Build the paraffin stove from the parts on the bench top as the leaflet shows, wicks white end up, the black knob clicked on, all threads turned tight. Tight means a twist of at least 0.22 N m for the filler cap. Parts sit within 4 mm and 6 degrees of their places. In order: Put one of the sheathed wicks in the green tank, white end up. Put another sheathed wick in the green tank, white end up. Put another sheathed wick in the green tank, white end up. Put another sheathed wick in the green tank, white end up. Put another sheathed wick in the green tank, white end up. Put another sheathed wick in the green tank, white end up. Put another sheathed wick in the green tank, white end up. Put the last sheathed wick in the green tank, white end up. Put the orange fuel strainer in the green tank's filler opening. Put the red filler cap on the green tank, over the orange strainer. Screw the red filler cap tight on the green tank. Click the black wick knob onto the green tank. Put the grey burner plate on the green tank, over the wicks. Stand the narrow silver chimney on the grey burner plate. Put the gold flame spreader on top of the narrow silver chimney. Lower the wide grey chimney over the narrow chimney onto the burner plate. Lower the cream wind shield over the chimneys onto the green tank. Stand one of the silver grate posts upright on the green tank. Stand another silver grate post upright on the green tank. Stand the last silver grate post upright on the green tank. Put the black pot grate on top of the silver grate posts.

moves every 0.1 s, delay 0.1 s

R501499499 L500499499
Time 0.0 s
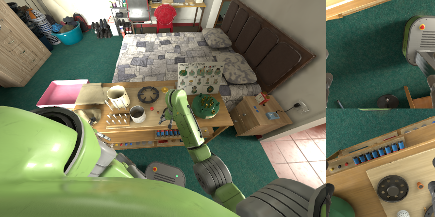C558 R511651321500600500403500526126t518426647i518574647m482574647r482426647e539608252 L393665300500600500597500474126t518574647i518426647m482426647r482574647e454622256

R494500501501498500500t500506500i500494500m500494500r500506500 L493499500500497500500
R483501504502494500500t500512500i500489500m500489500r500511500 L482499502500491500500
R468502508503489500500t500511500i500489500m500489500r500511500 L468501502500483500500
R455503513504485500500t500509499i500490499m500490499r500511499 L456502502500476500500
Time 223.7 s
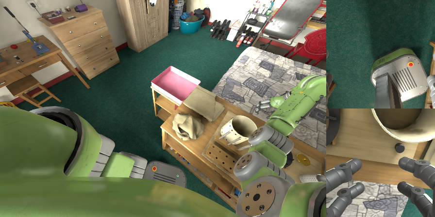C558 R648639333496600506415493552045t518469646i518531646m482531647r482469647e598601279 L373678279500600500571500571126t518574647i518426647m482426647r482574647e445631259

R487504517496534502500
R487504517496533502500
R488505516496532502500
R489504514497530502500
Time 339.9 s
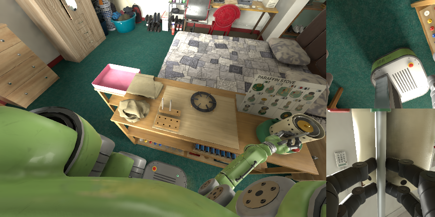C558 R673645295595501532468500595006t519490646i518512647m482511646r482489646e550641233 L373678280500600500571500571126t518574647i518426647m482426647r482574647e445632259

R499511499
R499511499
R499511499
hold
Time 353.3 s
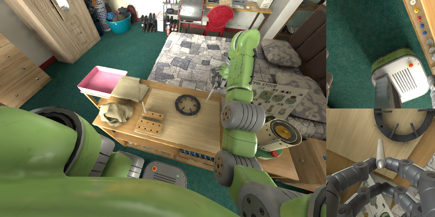C558 R581614363499600500476500597005t519490646i518512647m482506645r482496646e563575292 L373680279500600500571500571126t518574647i518426647m482426647r482574647e445634259

R564479480
R562480477e531486495
R562480474
R561480471
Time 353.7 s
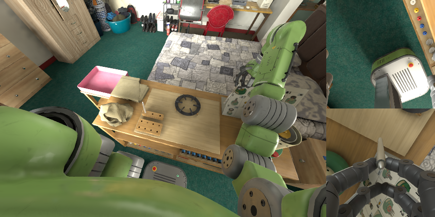C558 R605606357499600500476500597005t519490646i518512647m482506645r482496646e577568290 L373680279500600500571500571126t518574647i518426647m482426647r482574647e445634259

R560480469
R558481466e531487489
R557481464e532488489 Le500501500
R556482463
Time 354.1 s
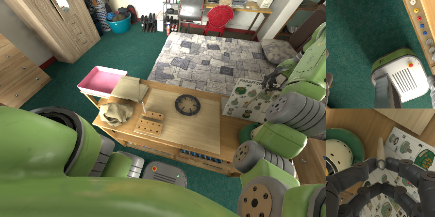C558 R634597343499600500476500597005t519490646i518512647m482506645r482496646e590560285 L373680279500600500571500571126t518574647i518426647m482426647r482574647e445634259

R556482462500501499500
R555483460
R554484459
R553485457
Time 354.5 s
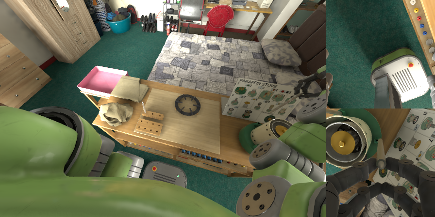C558 R658590327499600500477500597005t519490646i518512647m482506645r482496646e604553279 L373679279500600500570500571126t518574647i518426647m482426647r482574647e445634259

R551486456
R546490451
R538497448500501499500
R522512450e510509474 Le501500500
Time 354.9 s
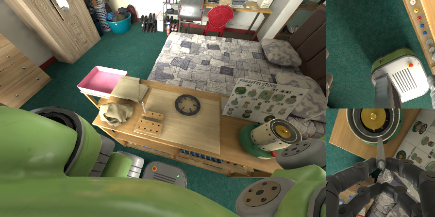C558 R678585311499600500477500597005t519490646i518512647m482506645r482496646e617545271 L373679279500600500571500571126t518574647i518426647m482426647r482574647e444634259

R507527457500501499500e498526476 Le500499500
R499538469e494537482 Le500498500
R498541482e495539489 Le500497500
R498543491e497538495 Le501497500
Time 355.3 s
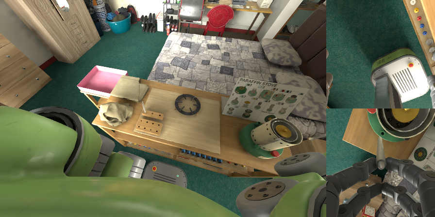C558 R687594290500600500478500598005t519490646i518512647m482506645r482496646e618553261 L373678280500600500571500571126t518574647i518426647m482426647r482574647e444632259

R498544496e497537497 Le501497500
R498536498e497530498 Le500497500
R498526498e498521499
R498513499
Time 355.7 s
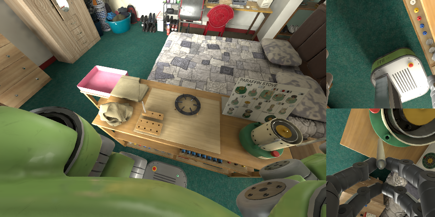C558 R686612287500600500478500598005t519490646i518512647m482506645r482496646e617568259 L373678279500600500571500571126t518574647i518426647m482426647r482574647e445631259

hold
hold
hold
hold
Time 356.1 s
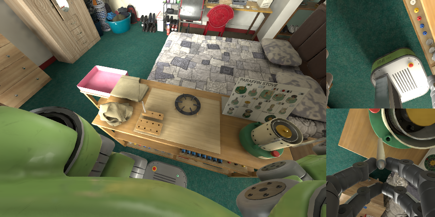C558 R686615287500600500479500598005t519490646i518512647m482506645r482496646e617570259 L373678279500600500570500571126t518574647i518426647m482426647r482574647e445631259

hold
hold
R497498499
hold
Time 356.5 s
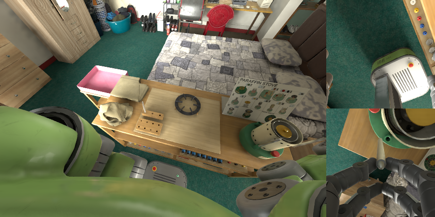C558 R686615287500600500478500598005t519490646i518512647m482506645r482496646e617570259 L373678279500600500571500571126t518574647i518426647m482426647r482574647e445631259

hold
hold
R498501506
R497503512
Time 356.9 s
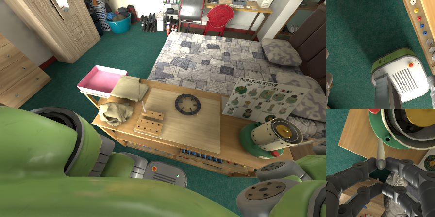C558 R686615287500600500478500598005t519490646i518512647m482506645r482496646e616570259 L373678280500600500571500571126t518574647i518426647m482426647r482574647e445631259

R497506513
R498509510
R498511505
R499511501
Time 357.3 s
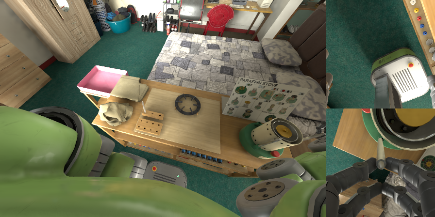C558 R686618292500600500478500598005t519490646i518512647m482506645r482496646e617572262 L373678279500600500571500571126t518574647i518426647m482426647r482574647e445631259

R498512499501500500500
R499510498
R499506498
hold
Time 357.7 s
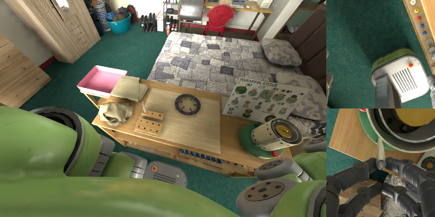C558 R686623293500600501478499598005t519491646i518512647m482506645r482496646e617575262 L373678279500600500571500571126t518574647i518426647m482426647r482574647e445631259

hold
hold
R499499500
R499493498
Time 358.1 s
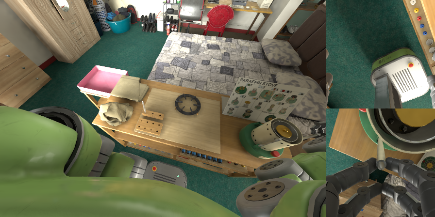C558 R686623293500600501478499598005t519491646i518512646m482506645r482496646e617575262 L373678280500600500571500571126t518574647i518426647m482426647r482574647e446631259

R501489494
R501485490
R500487487
R500490488
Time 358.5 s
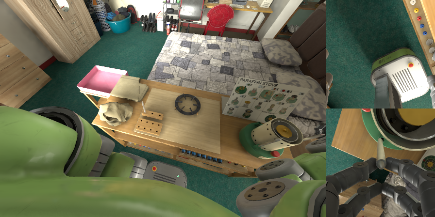C558 R686620292500600500478500598005t519491646i518512647m482506645r482496646e616573261 L373678279500600500571500571126t518574647i518426647m482426647r482574647e445631259

R500494492
hold
hold
R499499500
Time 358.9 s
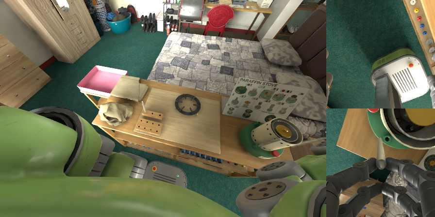C558 R687617288500600501479499598005t519491646i518512647m482506645r482496646e617572260 L373678280500600500571500571126t518574647i518426647m482426647r482574647e445631259

R498499500
R497499505
R496500510501500499500
R496502511
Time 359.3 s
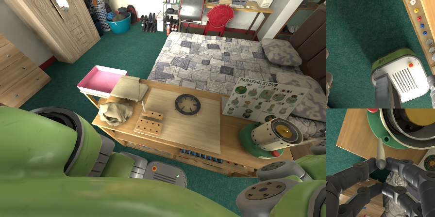C558 R686617288500600500479500598005t519491646i518512647m482506645r482496646e617572260 L373678279500600500571500571126t518574647i518426647m482426647r482574647e445631259

R496506509
R498508505
R499510501
R499510499
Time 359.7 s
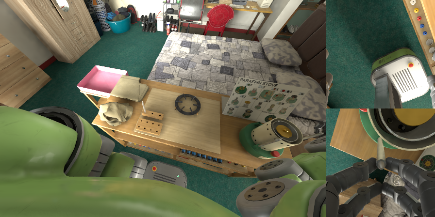C558 R686620293501600501479499598005t519491646i518512647m482506645r482496646e616574262 L373678279500600500571500571126t518574647i518426647m482426647r482574647e445631259

R499508498
R499504498
R498501499
hold
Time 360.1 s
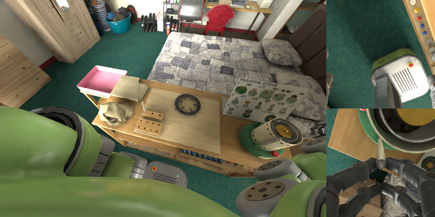C558 R686624293500600501478499598005t519491646i518512647m482506645r482496646e616577262 L373678279500600500571500571126t518574647i518426647m482426647r482574647e445631259

hold
hold
R499506499
R499513499
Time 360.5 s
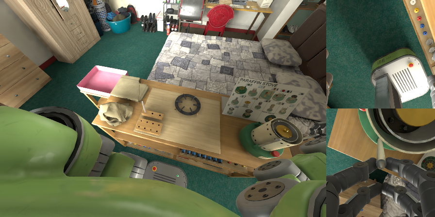C558 R686624293501600501478499598005t519491646i518512647m482506645r482496646e616577262 L373678279500600500571500571126t518574647i518426647m482426647r482574647e445631259

R499515499
R499512499
R498507499
hold
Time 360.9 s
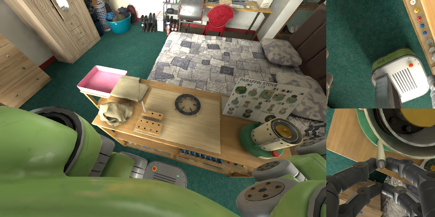C558 R686630293500600501479499598005t519491646i518512647m482506645r482496646e616581261 L373678279500600500571500571126t518574647i518426647m482426647r482574647e445631259

hold
Rt500512495i500481491m500484492r500516492
R499498500t500504499i500493498m500494498r500506498
Rt500499500i500501500m500501500r500499500
Ri500501500m500501500
Rt500499499i500502499m500502499r500498499
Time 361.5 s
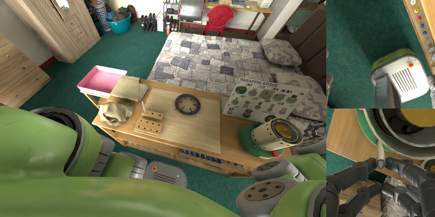C558 R686630293500600501478499598007t518490647i518512647m482507646r482495646e616581262 L373678280500600500571500571126t518574647i518426647m482426647r482574647e445631259

Rt500498499i500502499m500502499r500498499
Rt500495500i500505500m500506500r500493500
Rt500494500m500507501r500491501
Rt500497500i500502500m500506501r500492501
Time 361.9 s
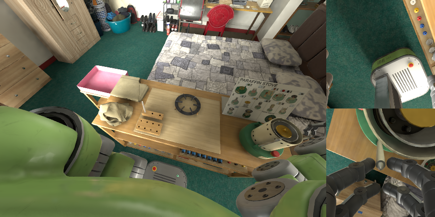C558 R686630293500600501478499598016t518485646i518517647m482512646r482490646e616581262 L373678279500600500571500571126t518574647i518426647m482426647r482574647e445631259

Rr500495501
R498493499t500496500i500503499m500506500r500493500
R498481499t500491500i500509500m500511500r500489500
R491471503t500490500i500510500m500511500r500489500
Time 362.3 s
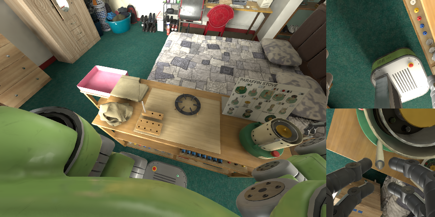C558 R686629293501600501478499598020t518482646i518518646m482517646r482483647e616581262 L373678279500600500571500571126t518574647i518426647m482426647r482574647e445631259

R477468511500498500500e487486505
R460476521500495500500e475492508 Le499502500
R447489529500494500500e465505509
R438502533499493501500
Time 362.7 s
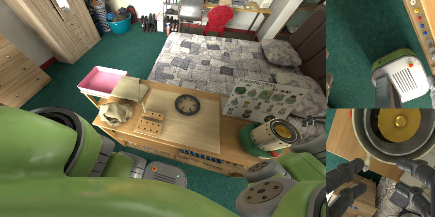C558 R674619300501600502474499597039t518472646i518528646m482527646r482473647e610577263 L372679280500600500570500571126t518574647i518426647m482426647r482574647e445631259

R437504534499493501500e460510509
R437506534499493501500e461506508 Le500499500
R437506534500493501500e463507508
R437507533500493502500e466507508
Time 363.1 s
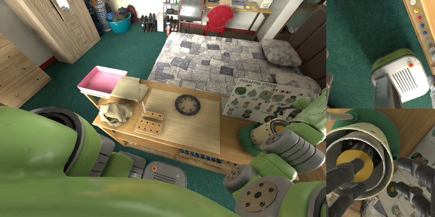C558 R652621312502600501466499594040t518472646i518528646m482528646r482472647e593583266 L373679279500600500571500571126t518574647i518426647m482426647r482574647e445633259

R437506533500493502500e468502507 Le500500500
R437506532499493501500e469503507
R435506530499493501500e470506506
R434505527500494501500e471507505
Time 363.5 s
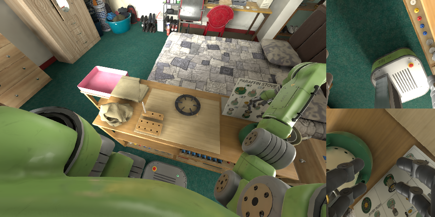C558 R622624328502600501455500589040t518472646i518528646m482528646r482472647e578586269 L373679279500600500571500571126t518574647i518426647m482426647r482574647e445633259

R434505525500494501500e472507504
R434506523500494501500e473507505
R433506521500494501500
R432506519500494501500
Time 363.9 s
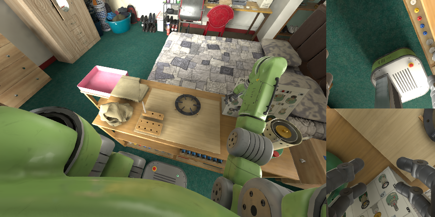C558 R594626339502600501447500585040t518472646i518528646m482528646r482472647e566588271 L373679279500600500571500571126t518574647i518426647m482426647r482574647e445633259

R432505518500495501500
R432506516500495501500
R432505515501493501500
R433506514501492501500e476503510
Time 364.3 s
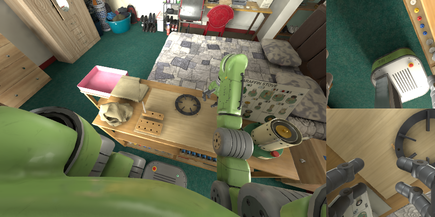C558 R565628347502600500440501580040t518472646i518528646m482528646r482472647e555591274 L373679279500600500571500571126t518574647i518426647m482426647r482574647e445633259

R433505513500491501500e475497510
R431505512500491501500e474495511
R431505511501491502500e473498513
R432506510501491502500e472499514
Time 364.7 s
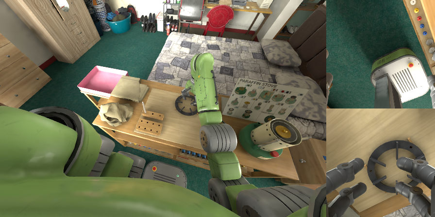C558 R535631353501600500431501572040t518472646i518528646m482528646r482472647e544591279 L373679279500600500570500571126t518574647i518426647m482426647r482574647e446633259

R432505510501492501500
R431505509501492501500
R432504508501492501500
R432504508501492501500
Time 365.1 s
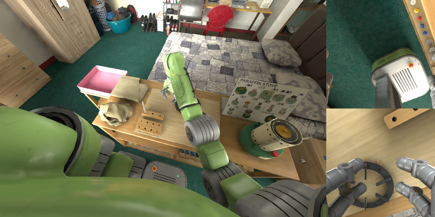C558 R506633357501600500422501563040t518472646i518528646m482528646r482472647e531590285 L373679279500600500571500571126t518574647i518426647m482426647r482574647e446633259

R431504507501492501500
R434505506501493501500
R440504506501494502500
R452503505501495502500
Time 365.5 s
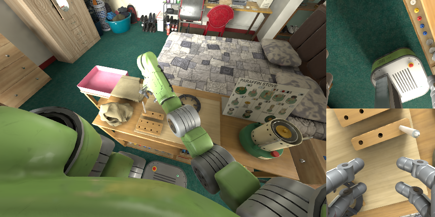C558 R477636360502600499416502554040t518472646i518528646m482528646r482472647e515586293 L373679279500600500571500571126t518574647i518426647m482426647r482574647e446633259

R467501503501496502500
R481500501
R493499500502499501500
hold
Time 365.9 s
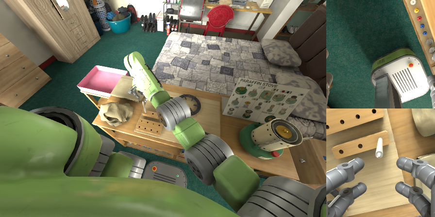C558 R464637361501600499414501551040t518472646i518528646m482528646r482472647e506579297 L374679279500600500571500571126t518574647i518426647m482426647r482574647e446633259

hold
hold
hold
hold
R503500499
